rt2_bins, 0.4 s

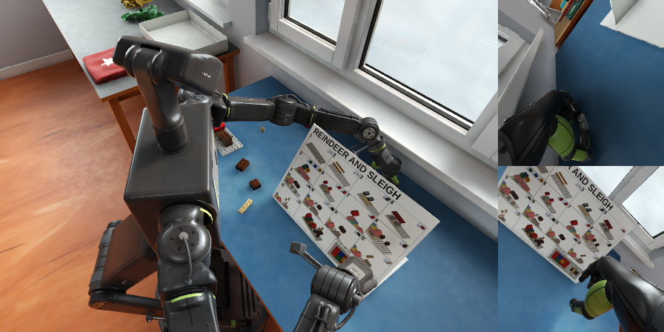R 381 -243 145, 1 -1 -100, 82 57 0, 22, tips 15 21 124, 15 72 125, 6 43 74, -10 40 66, -21 39 60. L 682 159 -2, 17 11 -98, -56 83 0, 28, tips 16 -17 107, 16 -76 107, 7 -44 74, -10 -40 66, -21 -39 60. Base. Camera 152 -481 875, 4 66 -75, 100 -9 -2

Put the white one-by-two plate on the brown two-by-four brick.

0 128 128 128 128 128 128 197 128 128 128 128 128 128 128 128 128 128 128 128 128 128 128 128 128 128 128 128 128 201 129 124 128 129 131 128 128 128 128 128 128 128 128 128 128 128 128 128
